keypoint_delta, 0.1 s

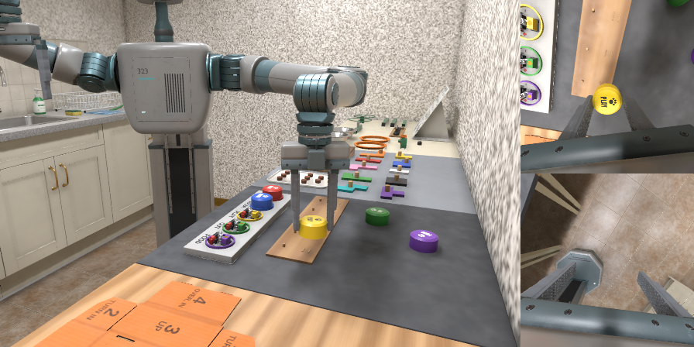R -600 71 976, 0 100 0, -100 0 0, 128. L 106 311 725, 1 100 -2, 100 -1 -4, 56. Base. Camera 387, 0 27 96, 100 0 0

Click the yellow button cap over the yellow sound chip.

R500500500500500499500500499 L457487558488500498508498510 B500500500
